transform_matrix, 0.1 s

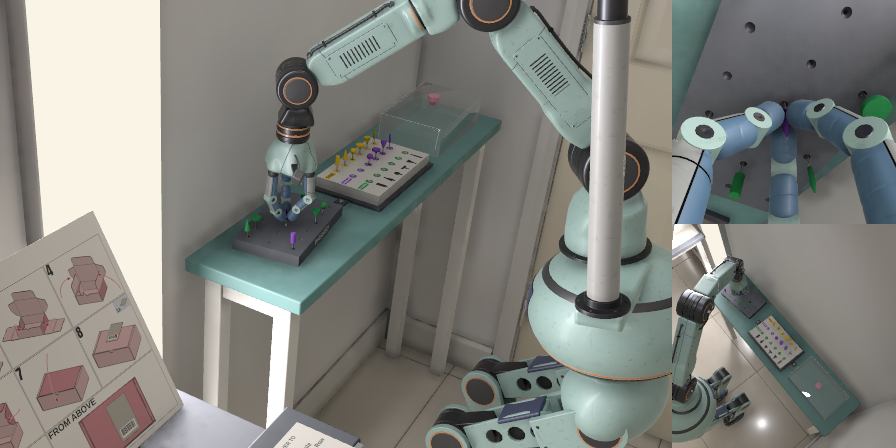R 458 270 51, 0 1 -100, 99 15 0, 5, tips 0 -9 148, 9 5 148, -10 6 148. Base. Camera -288 1576 872, 39 -78 -49, -87 -48 9
matrix: -0.147 0.989 0.002 0.458 0.989 0.147 0.006 0.270 0.005 0.003 -1.000 0.051; gripper: 0.005; thumb: 0.000 -0.009 0.148; index: 0.009 0.005 0.148; middle: -0.010 0.006 0.148
base: 0.000 0.000 0.000

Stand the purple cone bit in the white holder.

gripper: 0.000; thumb: 0.000 -0.005 0.145; index: 0.004 0.002 0.144; middle: -0.005 0.003 0.144
